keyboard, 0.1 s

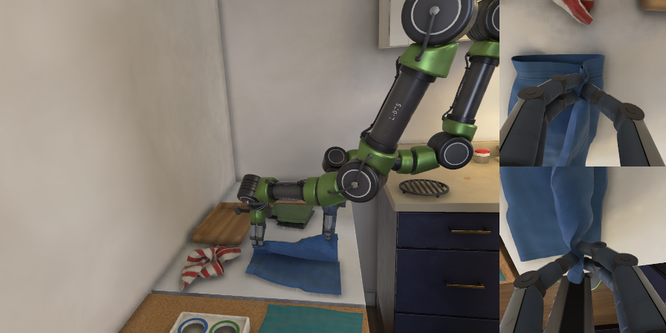R 204 534 1010, -9 100 2, 29 1 96, 0, tips 0 -11 144, 12 1 146, -12 3 145. L -14 578 1082, -4 100 7, 31 -5 95, 0, tips 0 6 146, 12 -10 147, -12 -9 146. Base. Camera 644, -2 27 96, 100 9 0

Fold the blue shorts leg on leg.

R> a2 f6 s8 L> a1 f3 s5
